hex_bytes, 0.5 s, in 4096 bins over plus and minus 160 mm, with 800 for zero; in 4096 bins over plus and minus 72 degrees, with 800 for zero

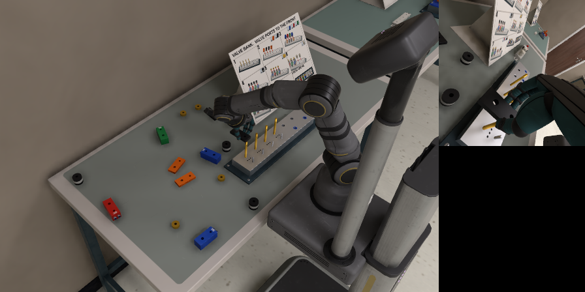R 77 1033 1070, 0 100 0, 69 0 73, 24, tips 12 20 104, 20 57 105, 5 57 105. Base. Camera 1173, 0 71 70, 100 0 0

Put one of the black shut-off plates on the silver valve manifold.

7FD8107FE800800800E2180080080080080080080080080065C2B77FD
